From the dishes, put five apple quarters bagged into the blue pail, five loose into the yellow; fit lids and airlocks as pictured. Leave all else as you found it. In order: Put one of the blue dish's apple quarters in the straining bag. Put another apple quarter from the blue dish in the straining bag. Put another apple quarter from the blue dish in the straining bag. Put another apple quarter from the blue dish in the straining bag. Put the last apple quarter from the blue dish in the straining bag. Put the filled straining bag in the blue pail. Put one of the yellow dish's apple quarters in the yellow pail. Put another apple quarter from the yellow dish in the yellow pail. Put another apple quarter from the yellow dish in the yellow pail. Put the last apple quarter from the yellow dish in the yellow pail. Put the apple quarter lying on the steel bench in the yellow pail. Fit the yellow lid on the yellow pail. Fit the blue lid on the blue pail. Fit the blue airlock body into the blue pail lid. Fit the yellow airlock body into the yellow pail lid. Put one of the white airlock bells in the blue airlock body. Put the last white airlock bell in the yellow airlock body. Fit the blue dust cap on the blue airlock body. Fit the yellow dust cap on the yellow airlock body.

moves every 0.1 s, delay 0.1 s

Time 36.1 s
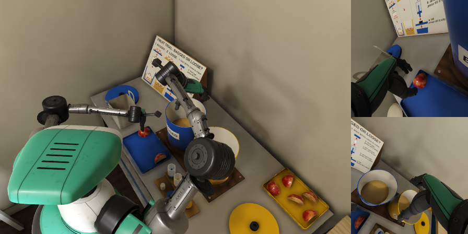C549 R512683427500600500581500558096t515488623i521606624m504606625r487607622l472604602e521636331 L459760459500600500508500400050t515486624i524421626m507421626r490460566l478461559e375702432

hold
hold
hold
L496505507500494500500
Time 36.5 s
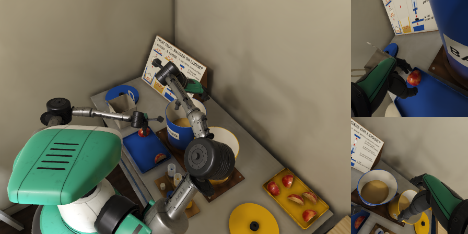C549 R512683427500600500581500558096t515488623i521606624m504606625r487607622l472604602e521636331 L460764457500600500508500400050t515486624i524421626m507421626r490460566l478461559e377704432

L494511512500489500500
L495518510500491500500
L499521503
L503516495
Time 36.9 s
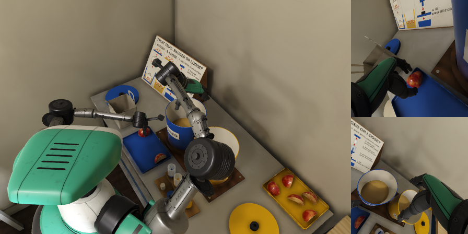C549 R512683427500600500581500558096t515488623i521606624m504606625r487607622l472604602e521636331 L459770461500600500519500402050t515486624i524421626m507421626r490460566l478461559e378706432

L505508491
L505508491
L503511494
L501508497
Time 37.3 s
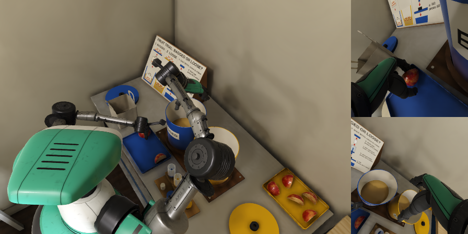C549 R512683427500600500581500558096t515488623i521606624m504606625r487607622l472604602e521636331 L461775458500600500519500402050t515486624i524421626m507421626r490460566l478461559e380709431

hold
L500500500
Le502498501
hold
hold
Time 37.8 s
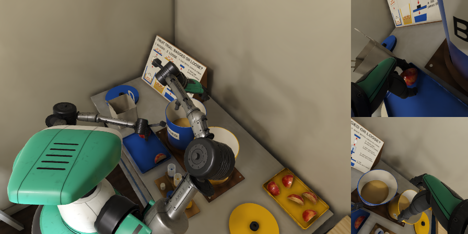C549 R512683427500600500581500558096t515488623i521606624m504606625r487607622l472604602e521636331 L461776457500600500519500402050t515486624i524421626m507421625r490460566l478461559e381710431

Lt500497500i500503500m500503500
Lt500491500i500509500m500509500
Lt500488500i500512500m500512500
Lt500488500i500513500m500513500
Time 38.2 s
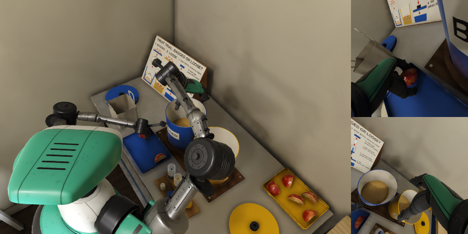C549 R512683427500600500581500558096t515488623i521606624m504606625r487607622l472604602e521636331 L461776458500600500519500402044t515483625i524424626m507424626r490460566l478461559e381710431

Lt500489500i500512500m500512500
Lt500497499i499502499m500502499
Lt501489497i499502498m499503497r500499498l500499498
Lt502482494i498504497m499505496r500500497l501500497
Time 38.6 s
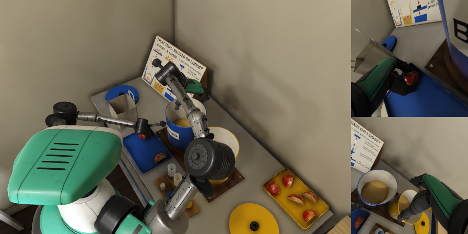C549 R512683427500600500581500558096t515488623i521606624m504606625r487607622l472604602e521636331 L461776458500600500519500402030t514478626i525434627m507433627r490460566l478461559e381710431

Lt502482495i499507498m499507497l501499497
Lt502482496i499510498m500510497r500500497l501499497
Lt501483496r500500497
Ll500500498
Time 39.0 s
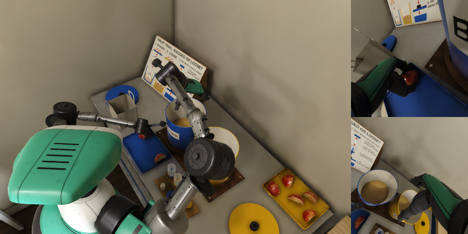C549 R512683427500600500581500558096t515488623i521606624m504606625r487607622l472604602e521636331 L461776458500600500519500402029t515476624i524432625m506431625r490460563l479460556e381710431

Lr500500497l500500498
L500497500
L500484500500501500500r500499497l500499498
L500470500500504500500
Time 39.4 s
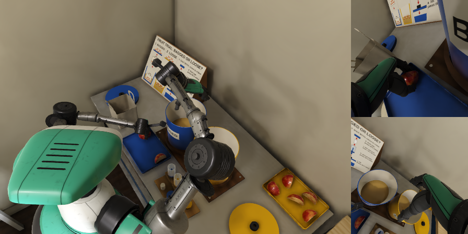C549 R512683427500600500581500558096t515488623i521606624m504606625r487607622l472604602e521636331 L461776458500600500519500402029t515476624i524433625m507432625r490460559l479460553e381710431

L500462500499516500500
L500461501498529500500r500499498l500499499e472476500
L498464502497536500500
L497468503497538500500
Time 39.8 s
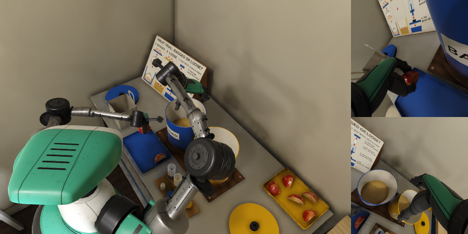C549 R512683427500600500581500558096t515488623i521606624m504606625r487607622l472604602e521636331 L461762458500600499496499400029t515476624i524433625m507432625r490459557l478459552e374703432

L493474506497538500500t502482496r500498499
L489478509497538501500
L485481513497538501500
L482484515498538501500
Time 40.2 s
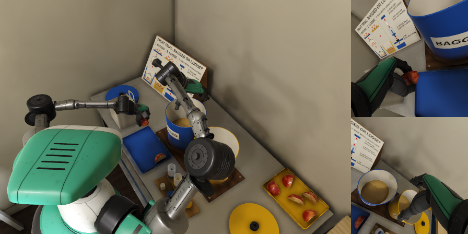C549 R512683427500600500581500558096t515488623i521606624m504606625r487607622l472604602e521636331 L458750460497600496445495417029t515476624i524433625m507432625r490457556l478458551e361696429

L480486518498537501500
L479488519498537501500
L478489520498538501500
L476490520499538501500
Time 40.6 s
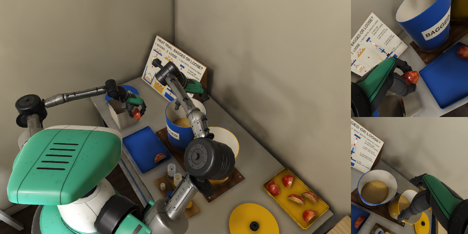C549 R512683427500600500581500558096t515488623i521606624m504606625r487607622l472604602e521636331 L450744467492600496410491458029t515476624i524433625m507432625r490457556l478458551e354694426

L476489520500538502500e510497506
L477488520500538502500e515496508
L479486519500538502500
L480485518500538502500
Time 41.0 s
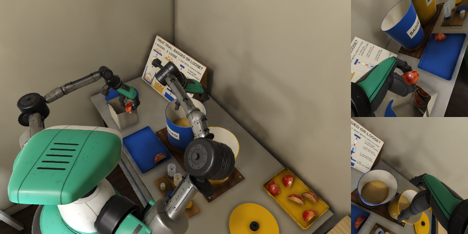C549 R512683427500600500581500558096t515488623i521606624m504606625r487607622l472604602e521636331 L439740475488599501401488511029t515476624i524433625m507432625r490457556l478458551e357693427

L481483518501538503500
L481484518502538503500
L482493516502538503500
L483507514501535502500
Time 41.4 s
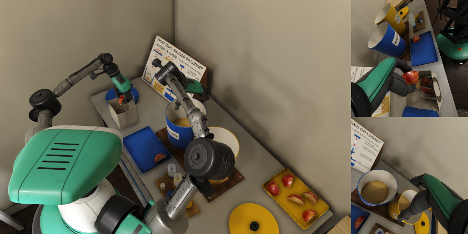C549 R512683427500600500581500558096t515488623i521606624m504606625r487607622l472604602e521636331 L431733483489599509422485560029t515476624i524433625m507432625r490457556l478458551e369692432

L487528509501524502500e518504504
L492545504501511502500e506511500
L495553500501504502500e501517499
L497553498e501519498
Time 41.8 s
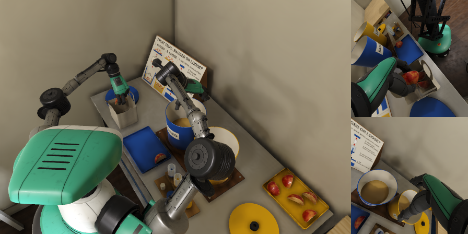C549 R512683427500600500581500558096t515488623i521606624m504606625r487607622l472604602e521636331 L426743487491599514448483584029t515476624i524433625m507432625r490457556l478458551e377693434

L498545498e501516498
L498533499
L499519499
hold
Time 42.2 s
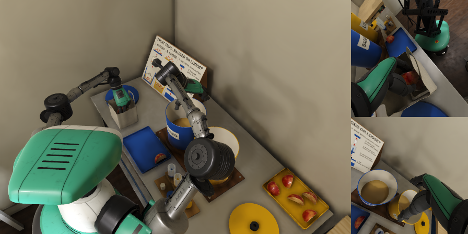C549 R512683427500600500581500558096t515488623i521606624m504606625r487607622l472604602e521636331 L425762487490598514449483584029t515476624i524433625m507432625r490457556l478458551e378700433

hold
hold
Lt501491498i499504499m499505499
L500498500t499500500i500501500m500501500
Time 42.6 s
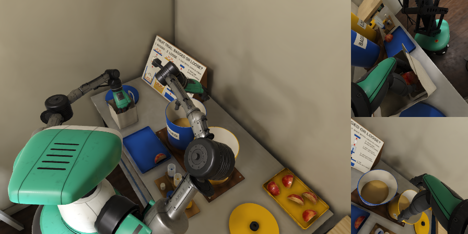C549 R512683427500600500581500558096t515488623i521606624m504606625r487607622l472604602e521636331 L425764487490598515449482584029t515476624i524433625m507432625r490457556l478458551e378701433

Lt500501500i500499500m500499500
L500495500t500501500i500498500m500498500
L499483500t500501500i500497500m500497500
L499467500t500502500i500497500m500497500
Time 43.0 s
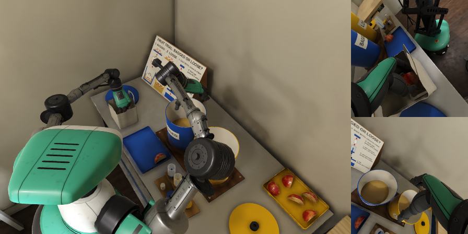C549 R512683427500600500581500558096t515488623i521606624m504606625r487607622l472604602e521636331 L425763487490598515449482584033t514478625i524431625m507430626r490457556l478458551e378701433

L500449500t500507500i500492500m500492500r500501502l500500502
L502438497t501507500i500491500m500492500r500502506l501502505
L510441488499499499500r500502504l500501503e495479501
L520455476498499499500r500503504l501502505
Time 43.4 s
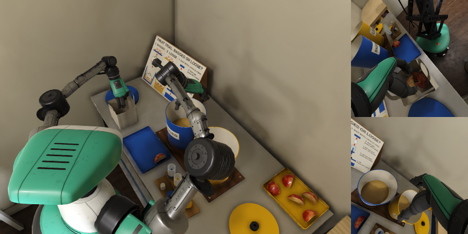C549 R512683427500600500581500558096t515488623i521606624m504606625r487607622l472604602e521636331 L426741486491598515449482584047t515484625i524422626m507422626r490458560l478460554e375694433

L531484464497499499500r500502504l500501504
L538512456496499498500
L541527452496498498500e495512498
L542529452496498497500r500500502
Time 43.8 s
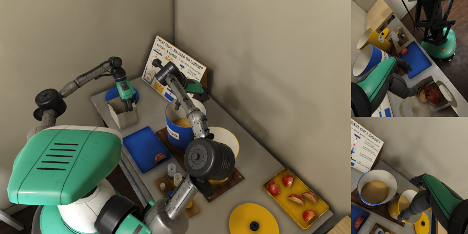C549 R512683427500600500581500558096t515488623i521606624m504606625r487607622l472604602e521636331 L439737470493599511447487584050t515486625i524421626m507421626r490461564l478461559e372693433

L542529451496499497500r500499501l501500501
L542530451496499497500r500499501
L542530451496498497500r500499501
L542529452496498497500e516514501
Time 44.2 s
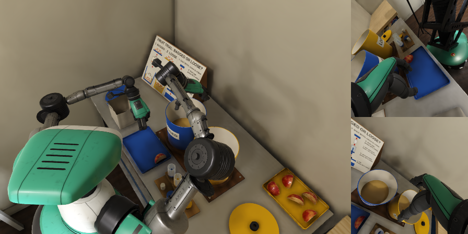C549 R512683427500600500581500558096t515488623i521606624m504606625r487607622l472604602e521636331 L457749450495600506445492583050t515486625i524421626m507421626r490460565l479461560e374698433

L541529452496499497500e519513501
L539528454497499497500e521515500
L532523462498499497500e518514498
L524517472498499497500e514511498
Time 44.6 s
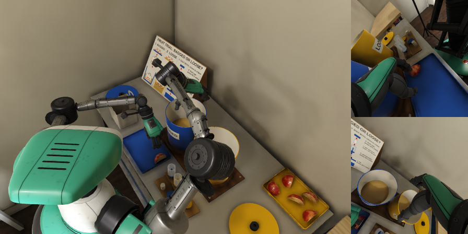C549 R512683427500600500581500558096t515488623i521606624m504606625r487607622l472604602e521636331 L474760431498600501443498582050t515486625i524421626m507421626r490460566l479461560e382704433

L513510485
hold
hold
hold
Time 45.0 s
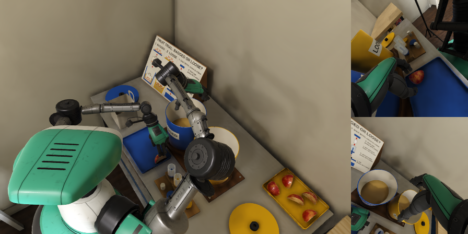C549 R512683427500600500581500558096t515488623i521606624m504606625r487607622l472604602e521636331 L479764426500600500443500582050t515486625i524421626m507421626r490460566l479461560e386707433

L503508495
L506516491500500501500
L505521492
L502520497
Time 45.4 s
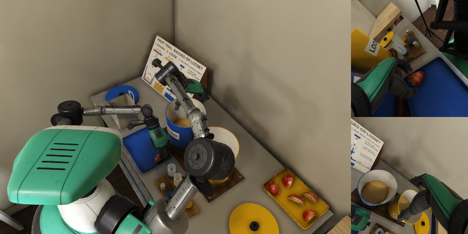C549 R512683427500600500581500558096t515488623i521606624m504606625r487607622l472604602e521636331 L480768423500600500443500582050t515486625i524421626m507421626r490460566l479461560e387709432

L497514503
L493507507
L494506508
L496510504
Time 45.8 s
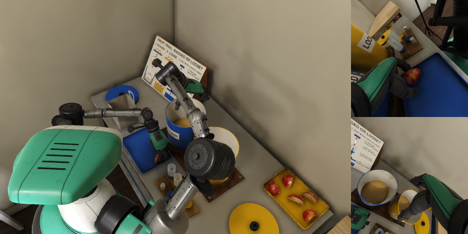C549 R512683427500600500581500558096t515488623i521606624m504606625r487607622l472604602e521636331 L479773425500600500443500582050t515486625i524421626m507421626r490460566l479461560e388711432

L498508501
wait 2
L500500500m500499499
Lt500497500i500503500m500504500
Lt500491500i500509500m500509500
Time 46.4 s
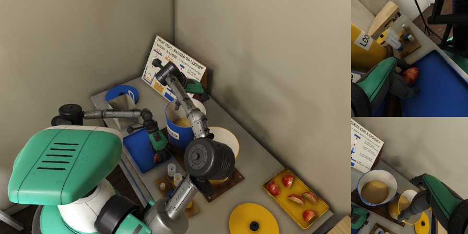C549 R512683427500600500581500558096t515488623i521606624m504606625r487607622l472604602e521636331 L478776426500600500443500582050t515486625i524421626m507421626r490460566l479461560e387712431

Lt500488500i500512500m500512500
Lt500488500i500513500m500513500
Lt500489500i500513500m500512500
Lt500495498i499502499m499502498r500500499l500500499
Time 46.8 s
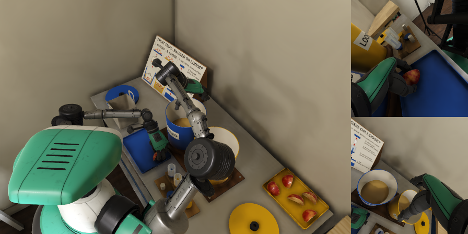C549 R512683427500600500581500558096t515488623i521606624m504606625r487607622l472604602e521636331 L478776426500600500443500582032t515478625i524430626m507431626r490460566l479461560e387712431

Lt501486496i499503498m499503497r500500497l500500497
Lt502479494i498504497m499505496
Lt502482495i499507498r500500497
Lt502482496i499511498m500510497r500500497l501499497
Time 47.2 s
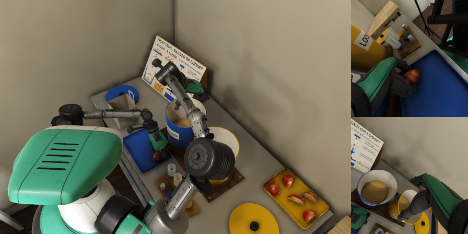C549 R512683427500600500581500558096t515488623i521606624m504606625r487607622l472604602e521636331 L478776426500600500443500582031t515476624i524430626m506431625r490460564l479461558e387712431

hold
Lr500500497
Lr500500497l500500498
L500498500
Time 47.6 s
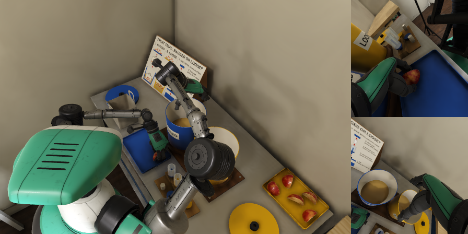C549 R512683427500600500581500558096t515488623i521606624m504606625r487607622l472604602e521636331 L478776426500600500443500582030t515477624i524431626m507432625r491460561l479460555e387712431

L500486501t502481495i498509497r499499497l500500498
L498473504e495487504
L487466516e487482505
L474466530502500501500i499509498r500499499l500499499
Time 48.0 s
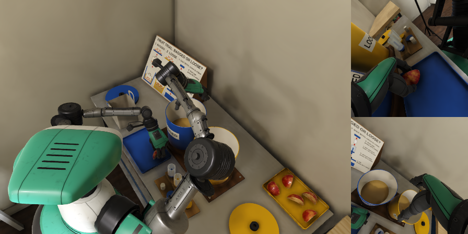C549 R512683427500600500581500558096t515488623i521606624m504606625r487607622l472604602e521636331 L478771427500600500443500582030t515477624i524431625m507432625r490459557l479460552e386710432

L466468539502500502500
L464470542503500502500
L464472543503500503500r500498499l500499499
L464471543503500503500e486483500
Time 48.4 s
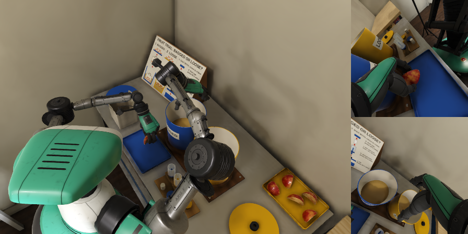C549 R512683427500600500581500558096t515488623i521606624m504606625r487607622l472604602e521636331 L465757441498600503443496582030t515477624i524431625m507432625r490459557l478459552e377703433

L464471543502500503500e489483500
L464472544503500502500e492485500
L464473544503501502500e496487500
L464472545503501503500
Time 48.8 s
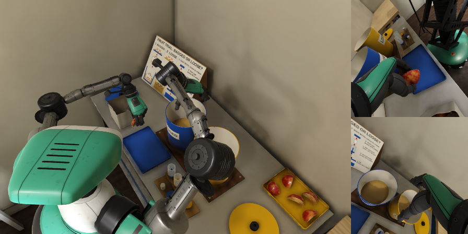C549 R512683427500600500581500558096t515488623i521606624m504606625r487607622l472604602e521636331 L449746459495600507443491582030t515477624i524431626m507432625r490457556l478458551e372697432

L465473545503500503500
L466476545503500503500
L468489543503500503500
L470506537503500503500
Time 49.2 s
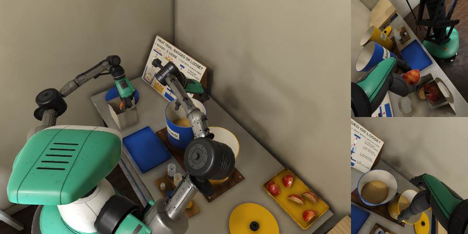C549 R512683427500600500581500558096t515488623i521606624m504606625r487607622l472604602e521636331 L434734478493599511443487581030t515477624i524431626m507432625r490457556l478458551e374692433

L480527523
L490542510e502511499
L496550501
L497549499
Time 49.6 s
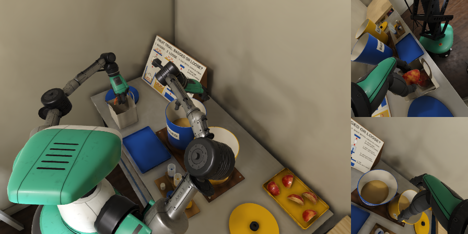C549 R512683427500600500581500558096t515488623i521606624m504606625r487607622l472604602e521636331 L425743489491599513444484581030t515477624i524431626m507432625r490457556l478458551e378694434

L498542498501501500500
L499531498
L499517499
hold
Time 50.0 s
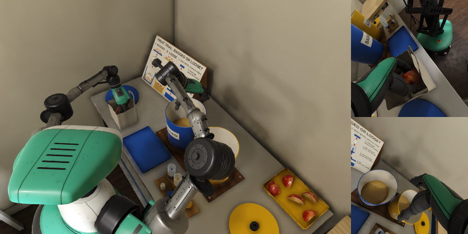C549 R512683427500600500581500558096t515488623i521606624m504606625r487607622l472604602e521636331 L424761488490599514444483581030t515477624i524431626m507432625r490457556l478458551e378700433

hold
hold
hold
R512503493500501500500 Lt501486497i499507498m499507498
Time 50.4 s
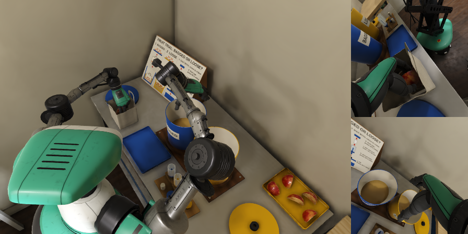C549 R512683427500600500581500558096t515488623i521606624m504606625r487607622l472604602e521636331 L424763488490599514444483581030t515477624i524431626m507432625r490457556l478458551e378701433

R526506486500502500500 L500498499t500495499i500502499m500502499
R541509477500504500500 L501497499t500501500i500499500m500499500
R551512472500505500500 L501495499t500501500i500499500
R555513469500505500500 L500485500t500502500i500498500m500498500
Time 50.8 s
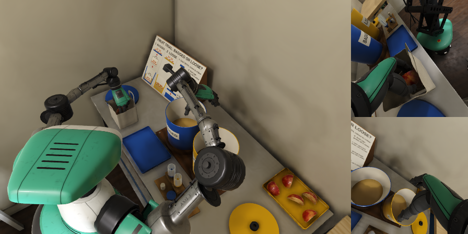C549 R525686421500600500584500555096t515488623i521606624m504606625r487607622l472604602e527637326 L424762488490599514444483581033t515478625i524430625m506430626r490457556l478458551e378701433

R556514469499505500500 L500472500t500502500i500498500m500498500
R555513469499505500500 L500456500t500505500i500494500m500494500r500501501l500501501e495482501
R555514469499506500500e526526471 L500445500500498500500t500510500i500490500m500489500r500501502e496477502
R556513469500506500500 L500442501499491499500t500513500i500486500m500486500r500502506l501502505
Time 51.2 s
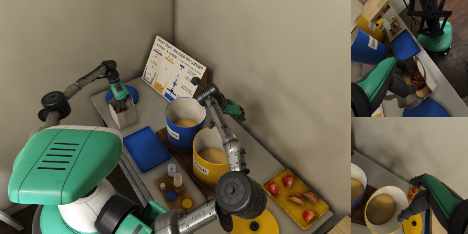C549 R548691408500600500587500549096t515488623i521606624m504606625r487607622l472604602e538644312 L424748488491599514444483581040t515482625i524426625m507426626r490457556l478458551e376697433

R557515469500506500500 L501448501498482499500t500510500i500490500r500501504l500501503
R555514470500505500500 L501464501498473498500t500505500r500502507l501501506
R554513470500505500500e512524476 L501479501498468498500r500501505
R554513470500505499500 L501491502498465497500l501501504
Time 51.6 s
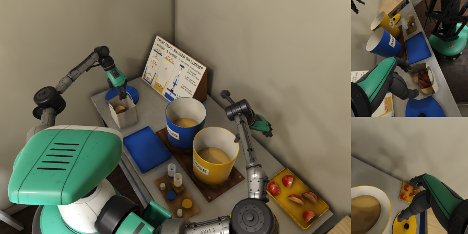C549 R572697396499600500591500542096t515488623i521606624m504606625r487607622l472604602e547655301 L425730488489599509422486562063t515493625i524414625m507414626r490460563l478460557e372690433

R555514470499505499500 L502496502498465496500
R555513470500505500500 L501498502498465496500r500500501e471498489
R552512471500505500500 L501499501499465496500
R542510476500504500500 L501500501500465496500
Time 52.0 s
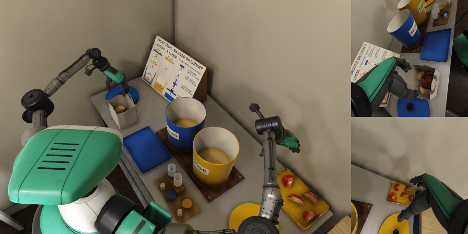C549 R596703383499600500594501535096t515488623i521606624m504606625r487607622l472604602e550664293 L425728489491600501402491516064t515493625i524414625m507414626r490460566l479461559e361690429

R529507483500503499500 L500501501501466496500
R515503492500502499500 L500500501501466496500
L500500500501466496500
L500500500501471497500
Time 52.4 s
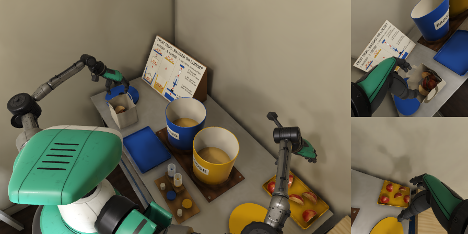C549 R607705378500600500595500531096t515488623i521606624m504606625r487607622l472604602e551667291 L426728490497600499406497467064t515493625i524414625m507414626r490460566l479461559e350690423

R499500500 L501500500501479498500
L501500500501489498500
L501500500501496499500
hold
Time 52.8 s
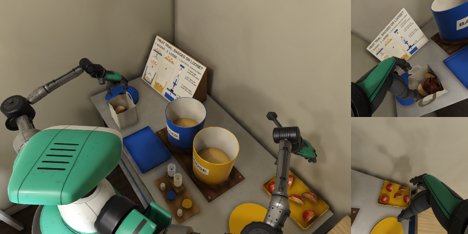C549 R607705378500600500595500531096t515488623i521606624m504606625r487607622l472604602e551667291 L426728490500600500418500443064t515493625i524414625m507414626r490460566l479461559e345689420

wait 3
R500499500
R500499501
hold
hold
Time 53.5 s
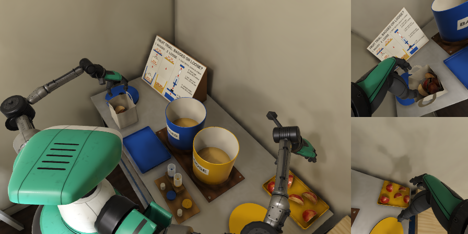C549 R606705378500600500595500531096t515488623i521606624m504606625r487607622l472604602e551667291 L426728490500600500418500443064t515493625i524414625m507414626r490460566l479461559e345689420

hold
Lt497513500i497498501m497484500
Lt497519498i498483498m498483500
Lt496525495i499483497m498483499
Lt497524491i501483496m500483497
